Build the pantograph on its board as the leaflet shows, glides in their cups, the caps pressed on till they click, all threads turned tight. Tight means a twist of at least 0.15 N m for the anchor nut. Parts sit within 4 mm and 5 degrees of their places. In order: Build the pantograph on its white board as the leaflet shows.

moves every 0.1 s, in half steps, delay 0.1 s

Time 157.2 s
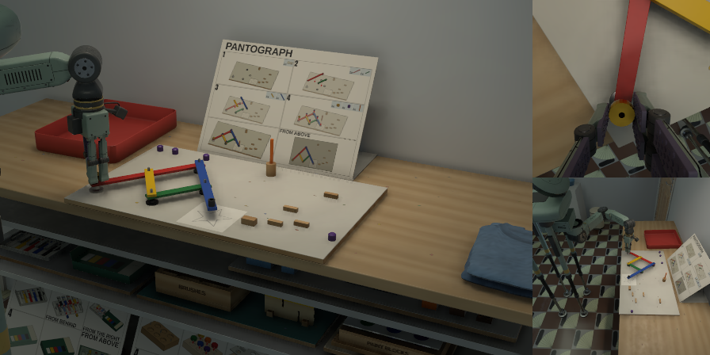C523 R408676670500600500544500410026e320628650

R502502501501596498500
R502500501501594498500
R502500501500596500500
R502502501500596500500
R500502500501596498500
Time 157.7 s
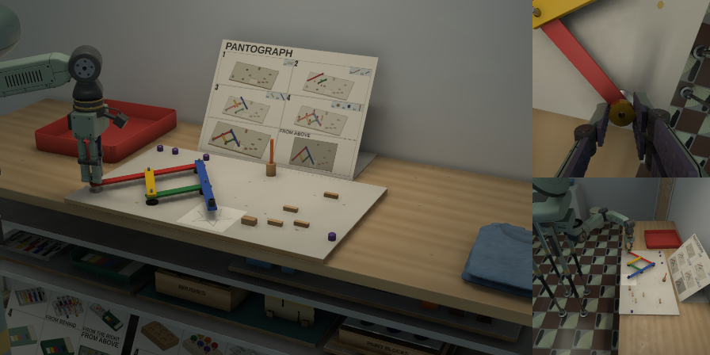C523 R408676670500600500460500408026e321630651

R500502500501594498500
R500500500500596500500
R501502498500596500500
R500502500500598500500
R500502500500596500500
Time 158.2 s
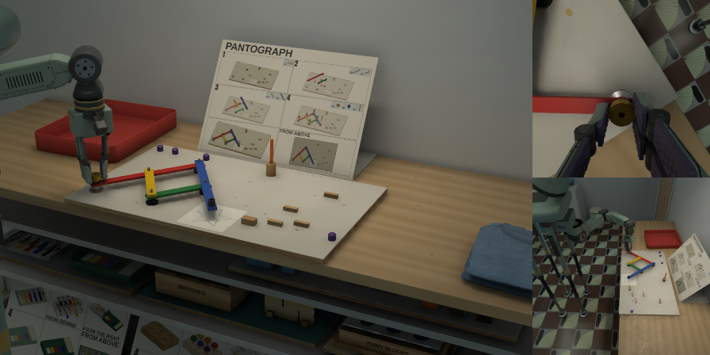C523 R408676670500600500404500471026e321632651

R500502500501594498500
R500502500501594498500
R500500500500596500500
R500502500500596500500
R500502500500594500500
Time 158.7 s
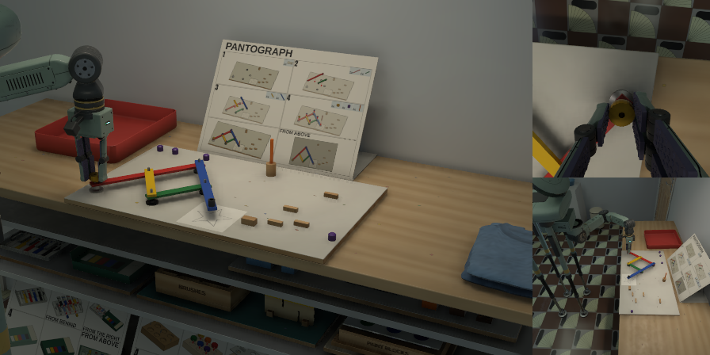C523 R408676670500600500416500554026e322634651

R500500500500596500500
R500500500498578499500
R500500500500540500500
R500500500500512500500
hold
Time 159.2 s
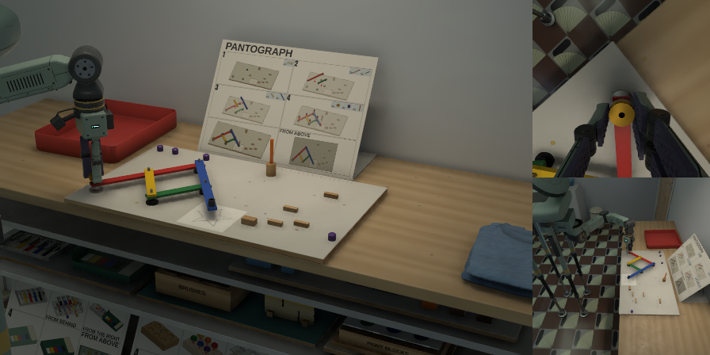C523 R408676669500600500462500593026e322635651

hold
R500500500500500500511
hold
hold
hold
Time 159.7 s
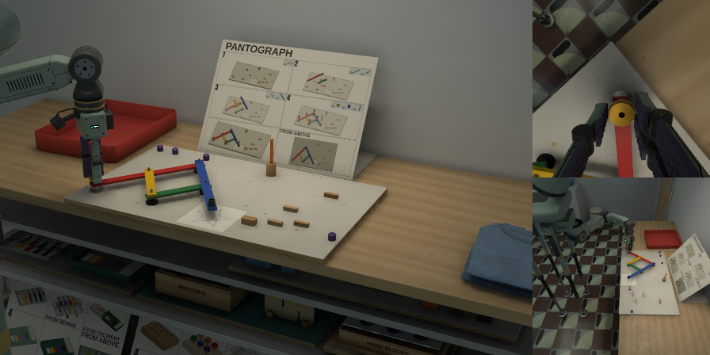C523 R408676669500600500463500593036e322635651

hold
hold
R500500500500478500500e494480498
R500500500500436500500
R499500502500402500500e492460494
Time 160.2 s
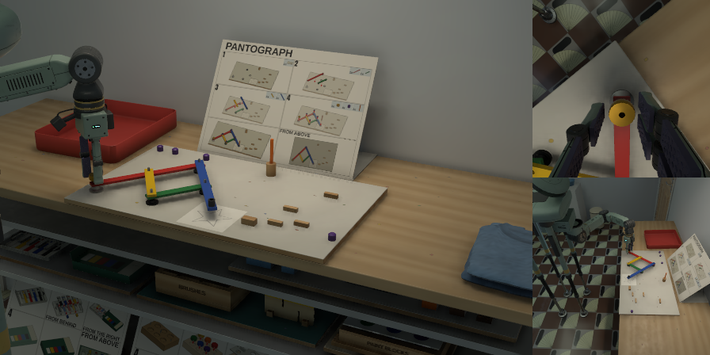C523 R408676669500600500444500583037e321632651

R500502500500390500500
R500500500500388500500
R500500500498388499500
R500500500500386500500
R500498500500386500500
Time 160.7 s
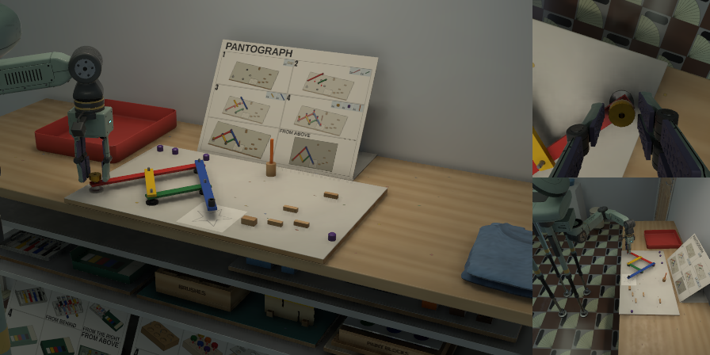C523 R408676670500600500400500496037e320625650

R503498500500388500500
R500500500500384500500
R500500500500386500500
R500500500500388500500
R500500500500388500500e498486496
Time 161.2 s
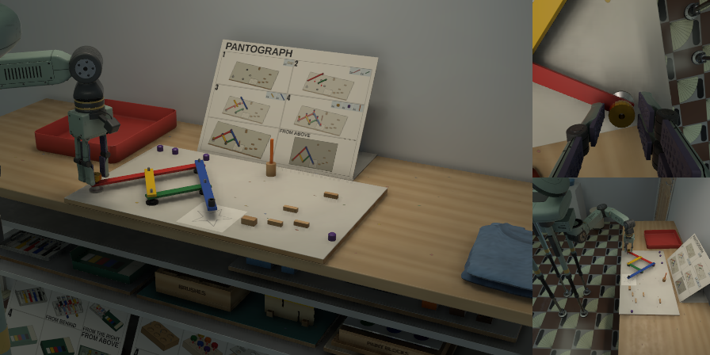C523 R408676669500600500451500413037e320619649

R499500502500386500500
R499500502500386500500
R500500500500388500500
R501500498500386500500
R500500500500386500500e498486496
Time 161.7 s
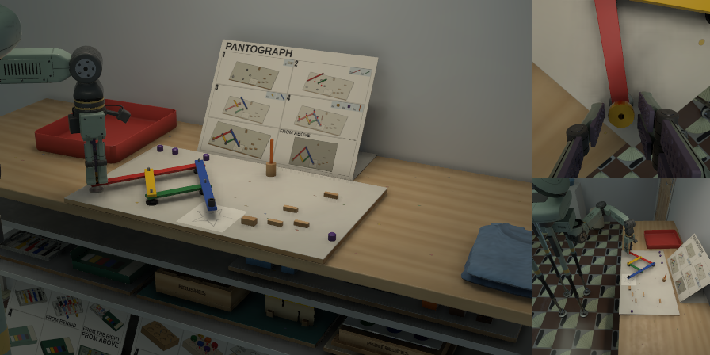C523 R408676669500600500549500413037e320614648

R500500500500386500500e497494498
R500500500500386500500
R500500500500388500500
R500500500500386500500
R500498500500386500500
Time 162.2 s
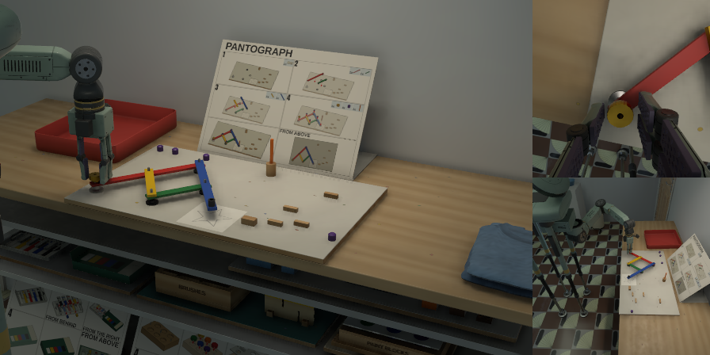C523 R408676670500600500600500497037e321608647

R500498500500388500500
R500500500498386499500e503476492
R500500500500386500500e500492497
R500500500500386500500
R500500500500386500500
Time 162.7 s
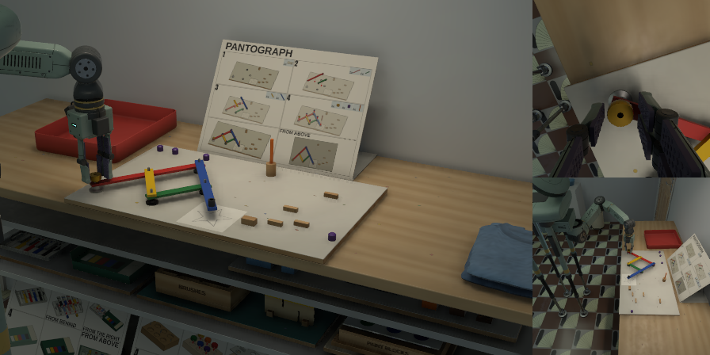C523 R408676670500600500555500583037e322603645

R500500500500406500482
R500500500500452500500
hold
hold
R502498501500500500500
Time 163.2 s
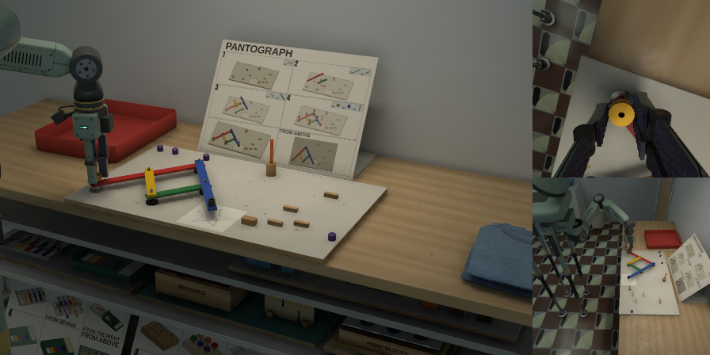C523 R408676669500600500515500599027e323598644

hold
R500498503500500500492
hold
hold
hold
R500498503501546498500
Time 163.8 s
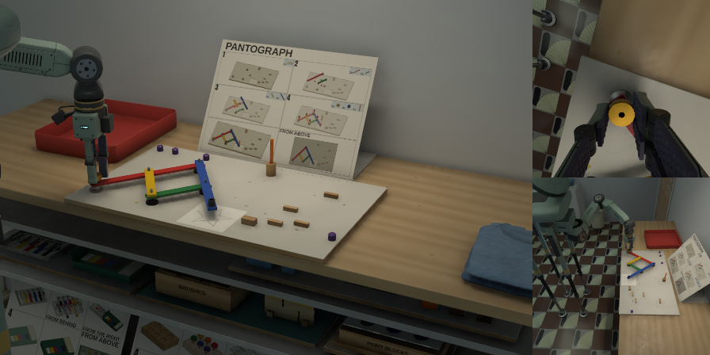C523 R408676669500600500515500599026e323598644

R500498503501590498500
R500498503500610500500e489542512
R500498503500612500500
R502498501501612498500
R502498501501614498500
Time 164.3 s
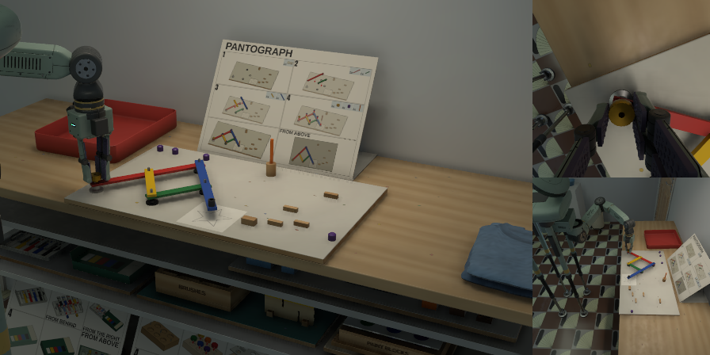C523 R408676669500600500587500550026e321607646

R502498501501616498500
R502498501501616498500
R502498501501616498500
R502498501501614498500
R502498501501616498500
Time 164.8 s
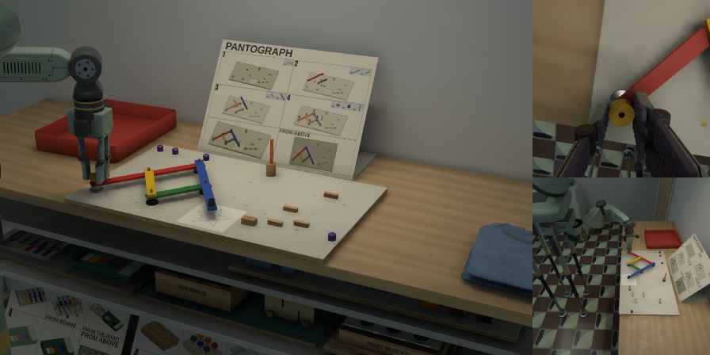C523 R407676669499600500588500452026e320614648

R502498501500614497500e498534506
R503498500498612499500
R503498500498614499500
R503498500500614497500
R503498500500614497500
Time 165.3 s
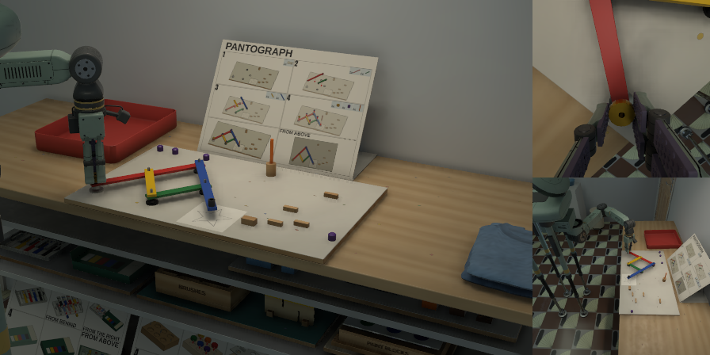C523 R407676670499600500506500400026e320620649

R503498500500616497500
R503498500500612500500
R501498498500612500500
R501498498498612499500
R501498498498614499500
